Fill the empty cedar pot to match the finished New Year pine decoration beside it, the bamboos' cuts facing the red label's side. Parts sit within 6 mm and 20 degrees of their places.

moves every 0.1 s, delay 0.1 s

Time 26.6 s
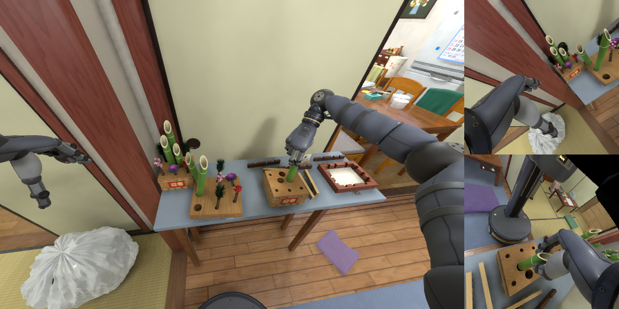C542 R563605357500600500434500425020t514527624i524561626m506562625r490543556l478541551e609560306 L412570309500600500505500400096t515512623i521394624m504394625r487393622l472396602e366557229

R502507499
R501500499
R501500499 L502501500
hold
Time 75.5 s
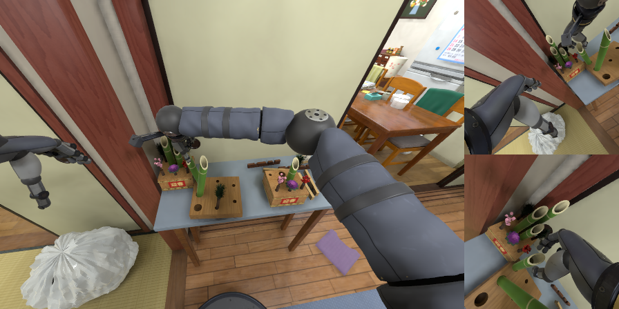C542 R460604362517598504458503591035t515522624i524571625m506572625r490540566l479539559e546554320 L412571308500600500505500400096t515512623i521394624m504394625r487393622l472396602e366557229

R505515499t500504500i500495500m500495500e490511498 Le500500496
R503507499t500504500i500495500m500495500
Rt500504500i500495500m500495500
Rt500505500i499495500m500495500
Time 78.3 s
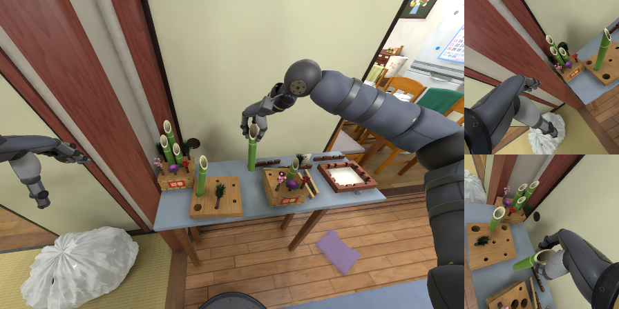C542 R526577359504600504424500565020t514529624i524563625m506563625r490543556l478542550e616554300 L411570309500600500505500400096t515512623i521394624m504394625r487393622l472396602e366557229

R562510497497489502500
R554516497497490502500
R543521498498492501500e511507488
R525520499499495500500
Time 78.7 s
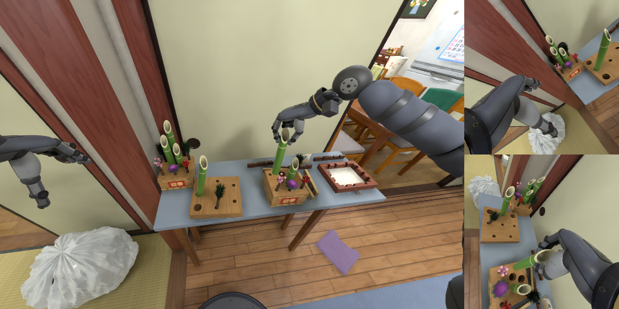C542 R550582358500600500415500552020t514529624i524563625m506563625r490543556l478542550e627559288 L411570309500600500505500400096t515512623i521394624m504394625r487393622l472396602e366557229

R510516500
R502512499500499500500
R501508499
hold
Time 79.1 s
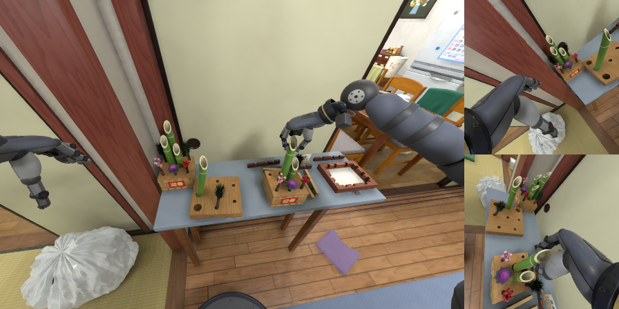C542 R555588358500600500413500550020t514529624i524563625m506563625r490543556l478542550e628561287 L411571309500600500505500400096t515512623i521394624m504394625r487393622l472396602e366557229

hold
hold
hold
hold
hold
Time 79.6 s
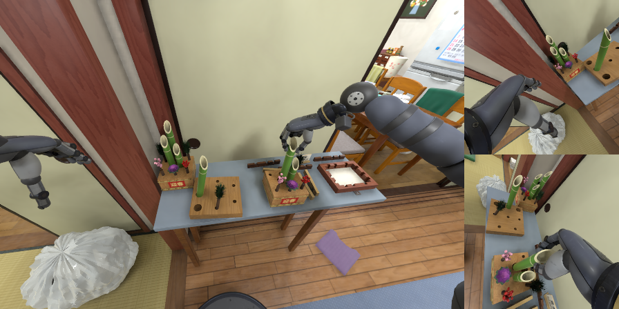C542 R555589358500600500413500549020t514529624i524563625m506563625r490543556l478542550e628561286 L412571308500600500505500400096t515512623i521394624m504394625r487393622l472396602e366557229

R501502499
R499504499
R499506499
R500506500
R501506500
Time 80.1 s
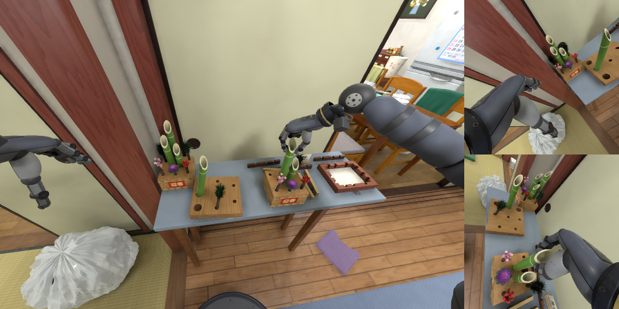C542 R554590358500600500413500549020t514529624i524563625m506563625r490543556l478542550e628562287 L412571308500600500505500400096t515512623i521394624m504394625r487393622l472396602e366557229

R501506499
R502507498
R502507499
R502507499
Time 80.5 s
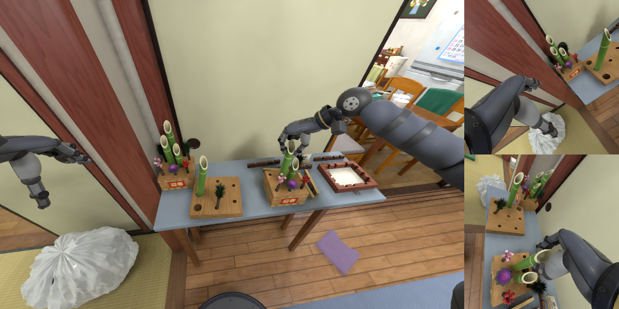C542 R554593358500600500413500549020t514529624i524563625m506563625r490543556l478542550e628563286 L412571308500600500505500400096t515512623i521394624m504394625r487393622l472396602e366557229

R501506499
R501506499
R501506499
R501507499
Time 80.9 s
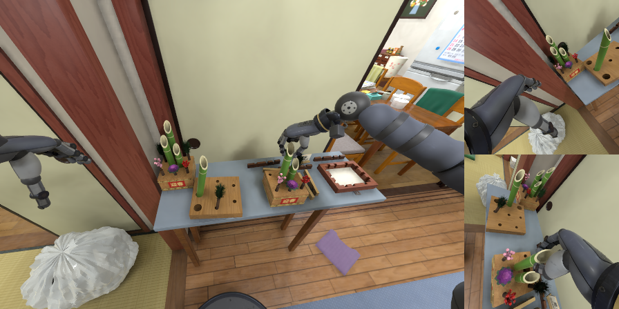C542 R554595358500600500413500549020t514529624i524563625m506563625r490543556l478542550e628564286 L411571308500600500505500400096t515512623i521394624m504394625r487393622l472396602e366557229

R502507499
R502507499
R501506499
R501506499
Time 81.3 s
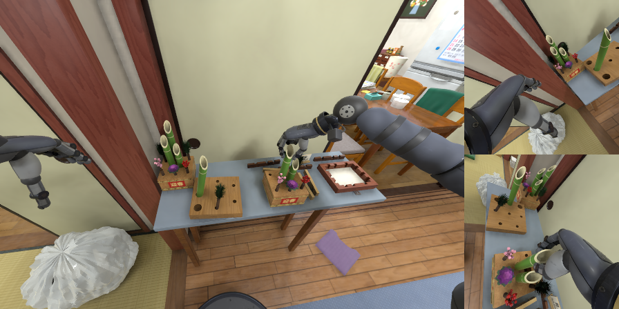C542 R554598358500600500413500549020t514529624i524563625m506563625r490543556l478542550e629565286 L412571308500600500505500400096t515512623i521394624m504394625r487393622l472396602e366557229

R501506499
R502506499
R502507499
R501507499
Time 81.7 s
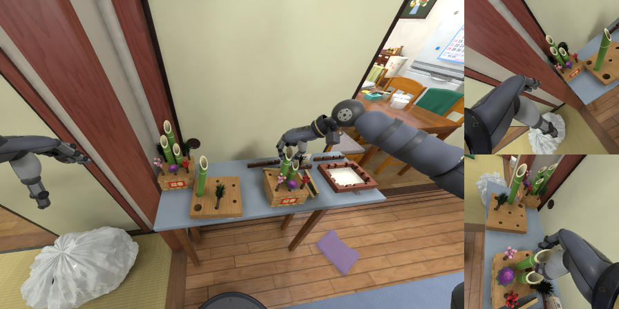C542 R554600358500600500413500549020t514529624i524563625m506563625r490543556l478542550e629566286 L412571308500600500505500400096t515512623i521394624m504394625r487393622l472396602e366557229

R501505498
hold
hold
Rt502516495
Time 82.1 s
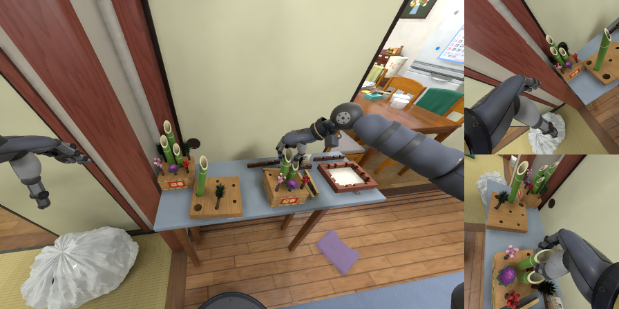C542 R554602358500600500413500549020t514529624i524563625m506563625r490543556l478542550e629566285 L412571308500600500505500400096t515512623i521394624m504394625r487393622l472396602e366557229

Rt501507499i499496499m500496499
Rt500499500i500501500m500501500
Rt500498500i500502500m500502500
Rt500498500i500503500m500503500
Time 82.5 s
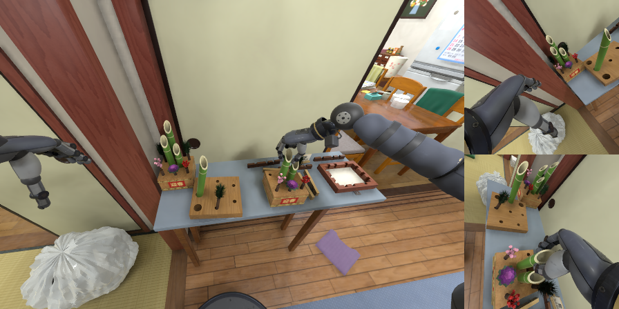C542 R554602358500600500413500549024t514526624i524565626m506565625r490543556l478542550e629566285 L412571308500600500505500400096t515512623i521394624m504394625r487393622l472396602e366557229

Rt500497500i500504500m500504500
Rt500492500i500510500m500509500r500499502l500499501
Rt501486500i500516500m500515500r500498506l501498505
Ri500513500m500513500r500499505l500498504
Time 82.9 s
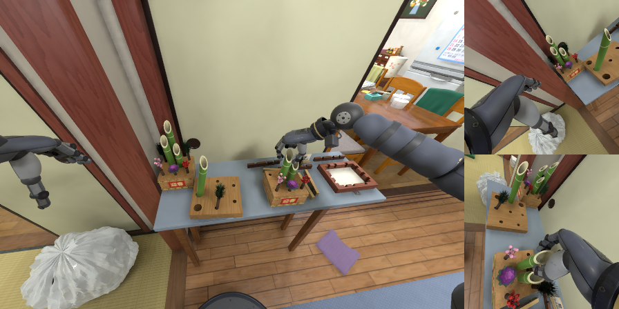C542 R554602358500600500413500549041t514519625i524575626m506574625r490542558l478541552e629566286 L412571308500600500505500400096t515512623i521394624m504394625r487393622l472396602e366557229

Rr500499503l501498506
Rr500500502
Rl501500504
Rr500500502l500500502
